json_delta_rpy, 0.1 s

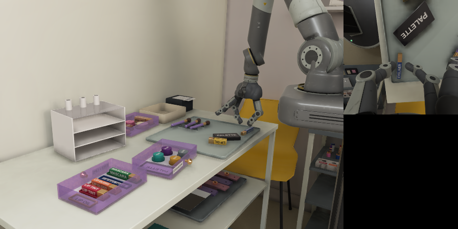R 329 -274 71, 6 -2 -100, 97 -25 6, 22, tips 0 -24 176, 30 123 159, 0 22 178, -30 124 157. Base. Camera 91 1086 460, 38 -88 -26, -92 -40 1

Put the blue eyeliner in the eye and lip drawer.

{"arm": {"position": {"x": -0.2, "y": 1.0, "z": -6.1}, "rotation": {"roll": 0.2, "pitch": 0.1, "yaw": -0.3}}}
